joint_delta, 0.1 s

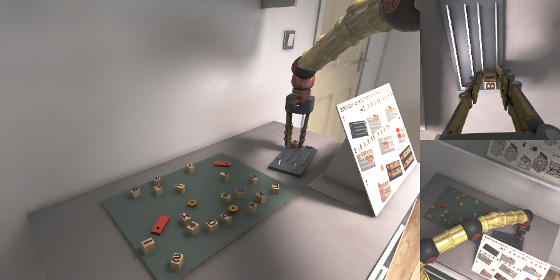R joints 43 62 13 44 0 60 42, 628 -550 44, 0 0 -100, 100 10 0, 34. Torso joints 244. Base. Camera 307 345 445, 59 -70 -40, -77 -64 -1

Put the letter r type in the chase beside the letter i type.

R500496499501500503500500 B500500500
